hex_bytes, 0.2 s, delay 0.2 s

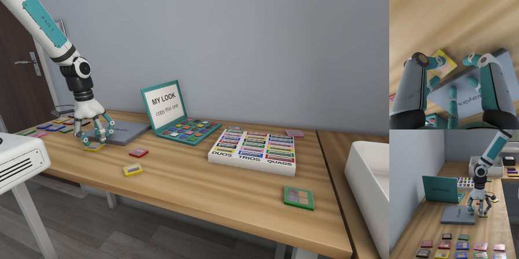R -385 304 694, 1 100 4, 38 -4 93, 62, tips 0 -41 147, 39 -12 147, 24 29 143, -25 30 143, -39 -13 147. Base. Camera 333, -2 38 92, 100 4 0

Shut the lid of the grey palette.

7FE7FF7F880080080090580080080080080080080181981180080D804800800800800800800
